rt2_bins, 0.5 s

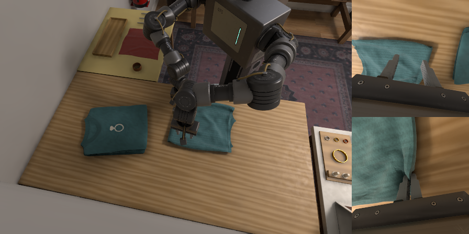R 452 69 26, -6 8 -99, 62 -78 -10, 5. L 593 274 173, -1 0 -100, 58 -82 0, 52. Base. Camera 807 543 1016, -24 -38 -89, -81 58 -3

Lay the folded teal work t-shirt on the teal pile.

0 128 128 128 128 128 128 255 132 114 119 134 132 135 136 128 128 128
